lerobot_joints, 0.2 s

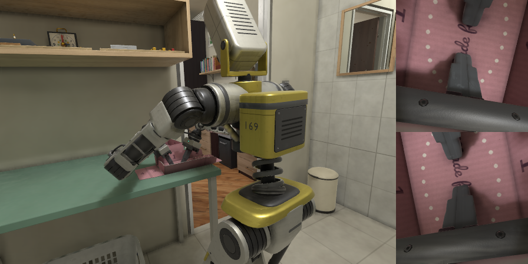R joints 47 22 -58 95 -117 75 -26, 442 19 17, 8 51 -86, 99 -12 2, 0. L joints 45 30 -48 93 -109 87 -52, 450 82 17, -4 -43 -90, -99 13 -2, 0. Torso joints 393. Base. Camera -424 482 372, 82 -53 -20, -55 -83 -5
{"right_j1.pos": 46.6, "right_j2.pos": 21.7, "right_j3.pos": -57.8, "right_j4.pos": 95.3, "right_j5.pos": -116.6, "right_j6.pos": 75.0, "right_j7.pos": -26.3, "right_grip.pos": 0, "left_j1.pos": 44.8, "left_j2.pos": 29.7, "left_j3.pos": -48.4, "left_j4.pos": 92.9, "left_j5.pos": -108.7, "left_j6.pos": 87.3, "left_j7.pos": -52.0, "left_grip.pos": 0, "t1.pos": 392.8, "forward.pos": 0.0, "left.pos": 0.0, "turn_left.pos": 0.0}

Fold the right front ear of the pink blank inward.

{"right_j1.pos": 46.7, "right_j2.pos": 21.2, "right_j3.pos": -58.3, "right_j4.pos": 94.4, "right_j5.pos": -116.5, "right_j6.pos": 75.6, "right_j7.pos": -26.2, "right_grip.pos": 0, "left_j1.pos": 44.1, "left_j2.pos": 29.0, "left_j3.pos": -49.2, "left_j4.pos": 91.1, "left_j5.pos": -109.2, "left_j6.pos": 86.6, "left_j7.pos": -53.0, "left_grip.pos": 0, "t1.pos": 390.8, "forward.pos": 0.0, "left.pos": 0.0, "turn_left.pos": 0.0}
